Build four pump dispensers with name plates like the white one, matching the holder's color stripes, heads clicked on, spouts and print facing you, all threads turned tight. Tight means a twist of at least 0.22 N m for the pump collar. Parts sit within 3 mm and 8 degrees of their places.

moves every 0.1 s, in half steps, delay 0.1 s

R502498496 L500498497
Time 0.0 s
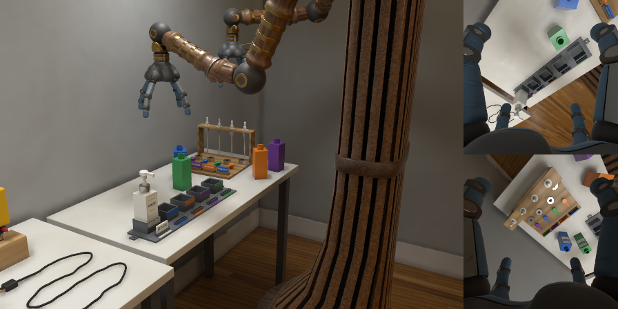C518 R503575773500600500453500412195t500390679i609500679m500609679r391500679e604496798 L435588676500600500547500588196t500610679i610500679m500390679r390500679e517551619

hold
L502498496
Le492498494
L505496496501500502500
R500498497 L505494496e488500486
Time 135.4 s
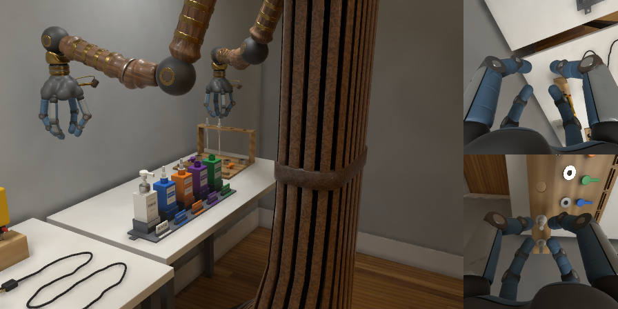C518 R487618787500600500405500470039t500471679i530500679m500529679r470500679e524534690 L369591595500600500599500489050t500535678i534500679m500465679r465500679e463541556

R500500497
hold
hold
hold
R500504497
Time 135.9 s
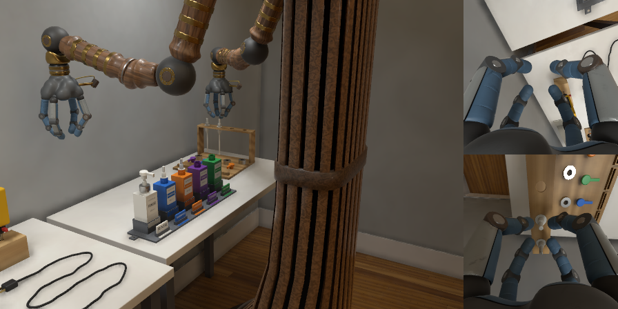C518 R487618787500600500405500470039t500471679i530500679m500529679r470500679e524535690 L369591596500600500599500489050t500535678i534500679m500465679r465500679e463541556

R500514497
R501532499
R501546499
R500542497
R503530497
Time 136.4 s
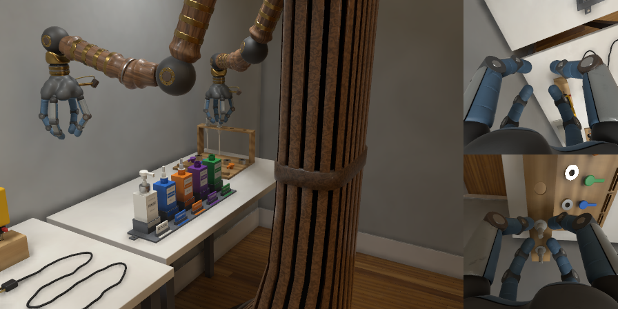C518 R486627787500600500405500470039t500471679i530500679m500529679r470500679e524534692 L369591596500600500599500489050t500535678i534500679m500465679r465500679e463541556

R503514497
hold
hold
hold
hold
hold
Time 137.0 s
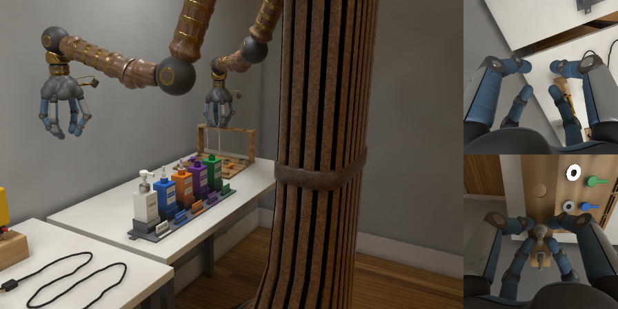C518 R487629787500600500405500470039t500471679i530500679m500529679r470500679e524534692 L369591596500600500599500489050t500535678i534500679m500465679r465500679e463541556

Rt500505500i494500500m500495500r506500500
hold
Rt500505500i494500500m500495500r506500500
Rt500505500i494500499m500495500r506500499
Rt500505500i494500499m500495500r506500499
Rt500505500i494500500m500495500r506500500
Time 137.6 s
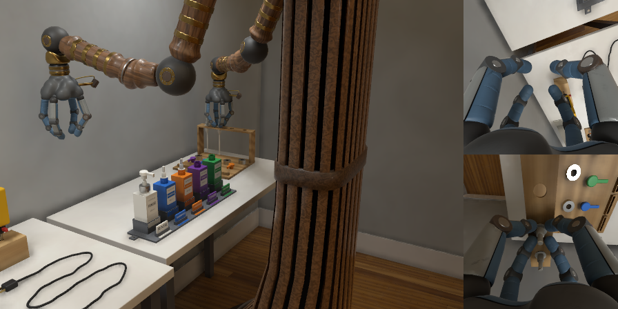C518 R487629787500600500405500470024t500479679i521500679m500522679r479500679e524534692 L369591596500600500599500489050t500535678i534500679m500465679r465500679e463541556

Rt500505500i495500500m500494500r505500500
Rt500505500i495500500m500494500r505500500
Rt500505500i494500500m500494500r505500500
Rt500505500i497500500m500494500r503500500
Rt500503498i495500497m500495497r504500497
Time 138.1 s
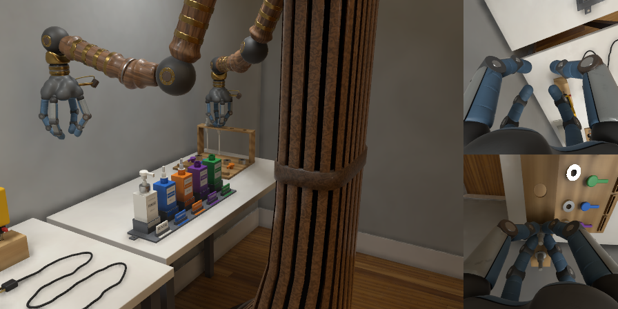C518 R487629787500600500405500470012t500485680i516500680m500516681r484500680e524534692 L369591596500600500599500489050t500535678i534500679m500465679r465500679e463541556

Rt500507495i489500493m500489493r511500493
Rt500511492i482500489m500483488r518500489
Rt500512493i482500489m500482489r518500489
R501488499
R501470499
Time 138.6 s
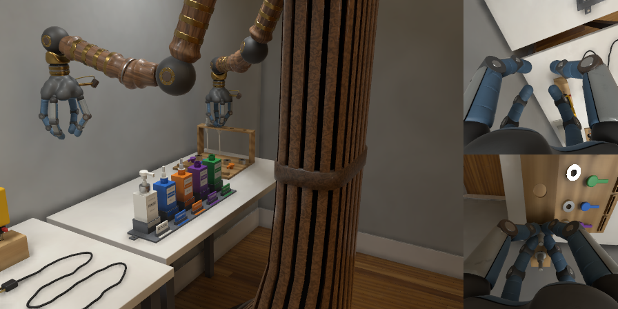C518 R487628787500600500405500470010t500486678i515500679m500515679r485500679e524534692 L369591596500600500599500489050t500535678i534500679m500465679r465500679e463541556

R503452497
R503434497
R501412499e489498494
R499392499e483494497
R499390499
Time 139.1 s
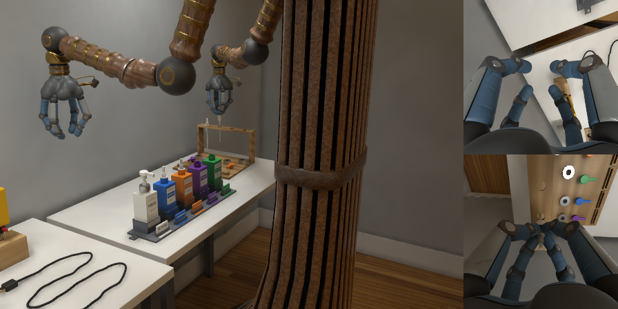C518 R487608787500600501405500470010t500486678i515500679m500515679r485500679e524535688 L369591596500600500599500489050t500535678i534500679m500465679r465500679e463541556

R500404500
R500424489
R498444472
R493464440
R487478405
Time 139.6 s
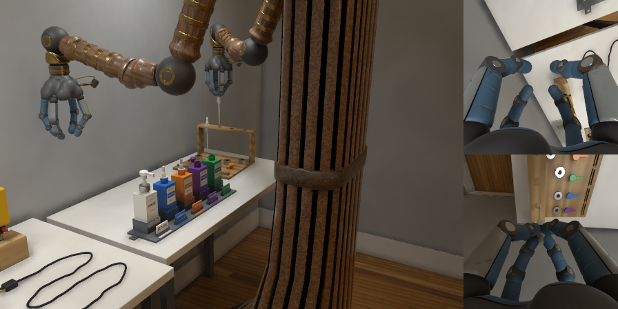C518 R486589780500600501405500470010t500486678i515500679m500515679r485500679e525537684 L369591596500600500599500489050t500535678i534500679m500465679r465500679e463541556

R485488382497502500500
R485496374
R485502374499502501500
R485506374
R485506377497502500500
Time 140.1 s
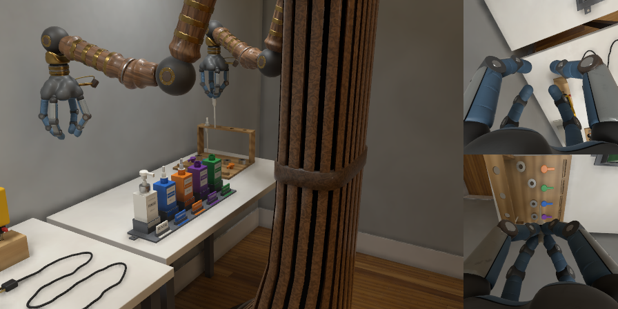C518 R481588746500600501404500472010t500486678i515500679m500515679r485500679e544545666 L369591595500600500599500489050t500535678i534500679m500465679r465500679e463541556

R485506377
R484506375497502500500
R485506374
R485506374496502501500
R485506374496502501500
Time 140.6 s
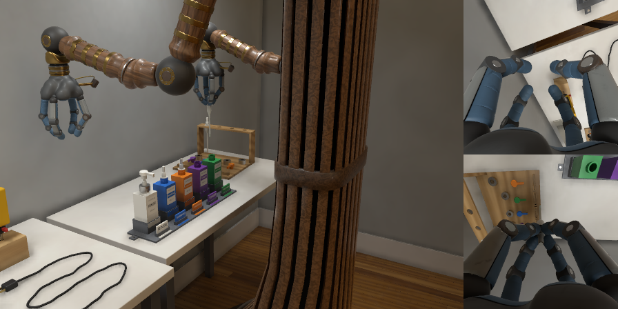C518 R476589712500600501404500474010t500486678i515500679m500515679r485500679e562547659 L369591595500600500599500489050t500535678i534500679m500465679r465500679e463541556

R484506375497502500500
R484508375497502500500
R485508374497502500500
R484506375
R485506379e506500503
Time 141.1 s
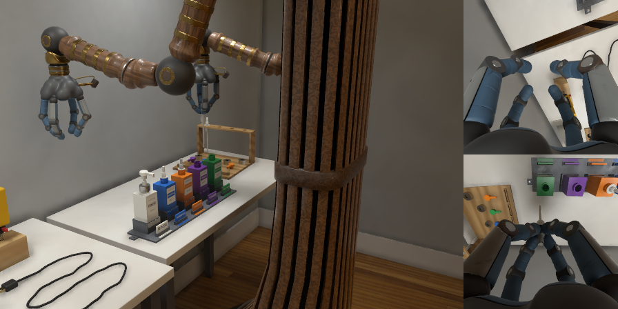C518 R472591678500600501403501476010t500486678i515500679m500515679r485500679e571546656 L369591595500600500599500489050t500535678i534500679m500465679r465500679e463541556

R486506384497502500500
R490506399
R494506426
R496504455
R499500482
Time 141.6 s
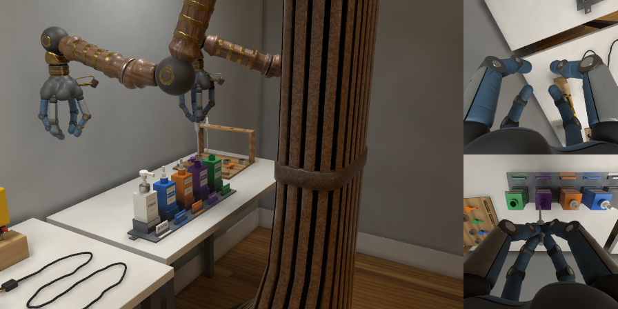C518 R469593654501600501403501476010t500486678i515500679m500515679r485500679e570546656 L369591595500600501599500489050t500535678i534500679m500465679r465500679e463541556

hold
R503500503499500501500
hold
hold
R503498500
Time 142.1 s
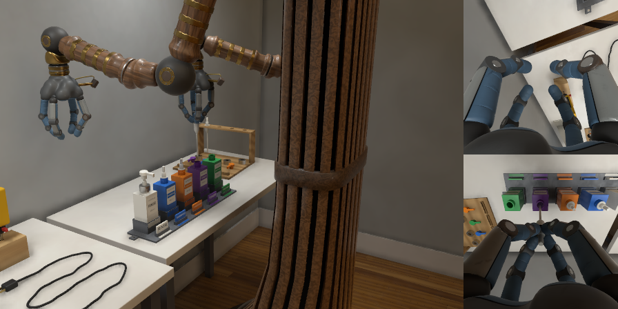C518 R468593654500600500403500476010t500486678i515500679m500515679r485500679e570546656 L369591595500600501599500489050t500535678i534500679m500465679r465500679e463541556

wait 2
R504498502
hold
Rt500510494i481501488r518499489
hold
R503500500
R503508500499500501500
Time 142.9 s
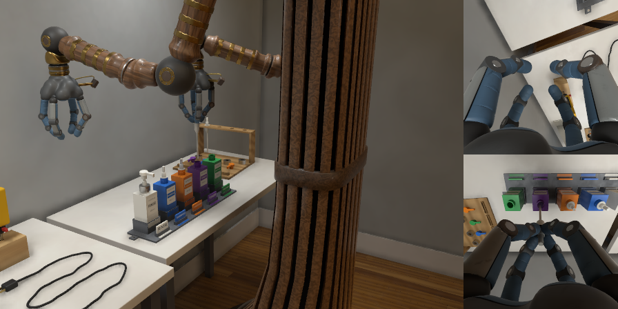C518 R469593654500600500403500476010t500485678i515500679m500515679r485500679e570546656 L369591595500600501599500489050t500535678i534500679m500465679r465500679e463541556

R503518503497500503500
R503530503
R503542503
R503558500
R503570500
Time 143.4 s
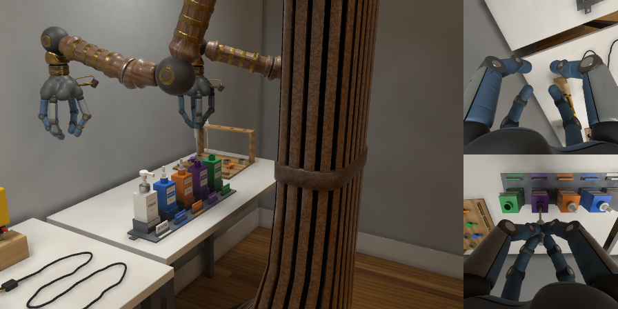C518 R468601654499600499403499476010t500485678i515500679m500515679r485500679e573546656 L369591595500600501599500489050t500535678i534500679m500465679r465500679e463541556

R503572500
R503568500
R504556499
R504546499
R503536500
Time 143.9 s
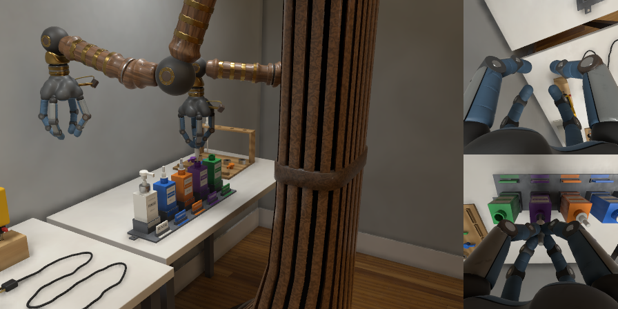C518 R469620654500600499403499476010t500485678i515500679m500515679r485500679e574546656 L369591595500600501599500489050t500535678i534500679m500465679r465500679e463541556

R503532500
R501530501
R503528500
R503524500
R503520500
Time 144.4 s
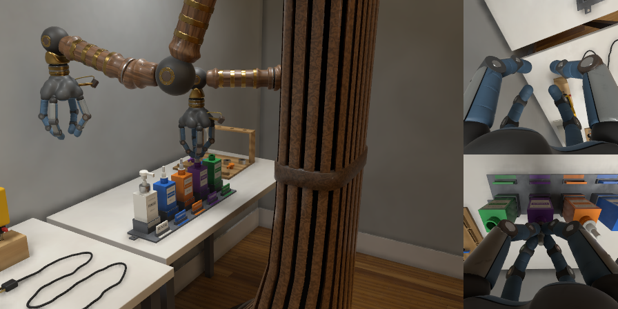C518 R469629654499600499403499476010t500485678i515500679m500515679r485500679e573546656 L369591595500600501599500489050t500535678i534500679m500465679r465500679e463541556

R503512500
hold
hold
Rt500505497i490500494m500491495r509500495
Rt500499500i499500500m500499500r501500500
Ri501500500m500501500r499500500
